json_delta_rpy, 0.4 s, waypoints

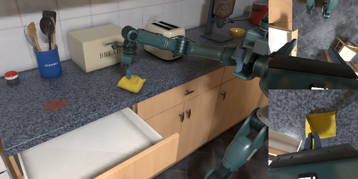R 427 -579 982, 2 -2 -100, -80 -61 -1, 7. L 351 -31 1201, 0 0 -100, 0 100 0, 110. Camera 949 217 1503, -48 -69 -54, -82 57 -1

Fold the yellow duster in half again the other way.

{"right": {"position": {"x": -28.3, "y": -28.7, "z": -25.3}, "rotation": {"roll": 0.9, "pitch": 1.3, "yaw": 15.3}, "grip": 0.07}, "left": {"position": {"x": 0.2, "y": 0.1, "z": 0.2}}}
